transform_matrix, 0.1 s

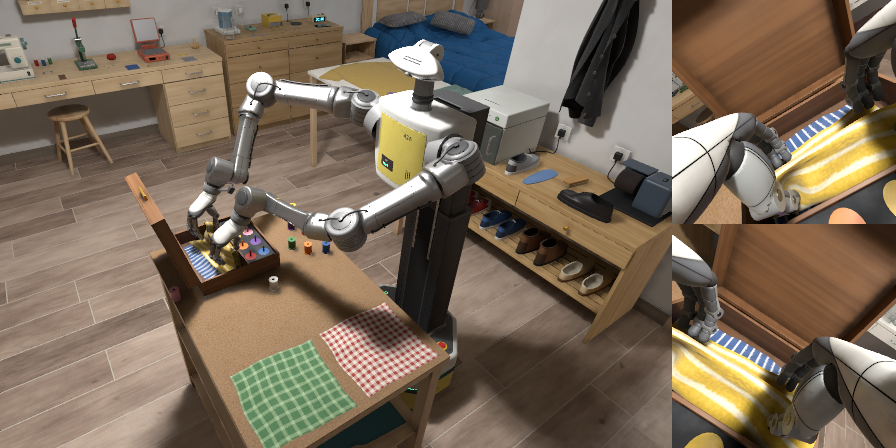R 694 -346 73, -9 10 -99, 100 4 -9, 39, tips 14 24 134, 25 79 136, 6 79 136, -11 79 132. L 683 -195 72, -8 -11 -99, -100 -4 9, 39, tips 14 -23 134, 25 -78 135, 7 -79 135, -12 -79 131. Base. Camera 1033 958 1054, -46 -66 -59, -83 55 2
right matrix: -0.030 0.995 -0.095 0.694 0.995 0.039 0.096 -0.346 0.099 -0.092 -0.991 0.073; gripper: 0.039; thumb: 0.014 0.024 0.134; index: 0.025 0.079 0.136; middle: 0.006 0.079 0.136; ring: -0.011 0.079 0.132
left matrix: 0.046 -0.995 -0.084 0.683 -0.993 -0.037 -0.108 -0.195 0.104 0.089 -0.991 0.072; gripper: 0.039; thumb: 0.014 -0.023 0.134; index: 0.025 -0.078 0.135; middle: 0.007 -0.079 0.135; ring: -0.012 -0.079 0.131
base: 0.000 0.000 0.000

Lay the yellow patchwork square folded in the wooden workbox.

right matrix: -0.026 0.999 -0.034 0.694 0.994 0.030 0.103 -0.347 0.104 -0.031 -0.994 0.091
left matrix: 0.031 -0.999 -0.026 0.687 -0.994 -0.028 -0.107 -0.196 0.107 0.029 -0.994 0.089; middle: 0.006 -0.078 0.135
